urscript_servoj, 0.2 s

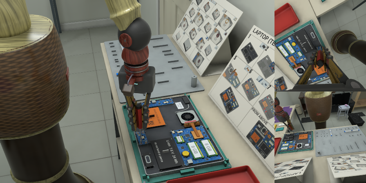R joints 38 22 44 91 1 23 -110, 437 -310 957, 1 0 -100, -95 32 -1, 16. Torso joints 410. Camera 384 -1005 1539, 6 82 -56, 99 -10 -5
servoj([0.6557, 0.3884, 0.7616, 1.5897, 0.0098, 0.3929, -1.9124])
rq_move(224)
set_torso([0.410])

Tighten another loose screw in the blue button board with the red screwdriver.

servoj([0.6551, 0.3918, 0.7628, 1.5875, 0.0081, 0.3891, -1.9099])
rq_move(255)
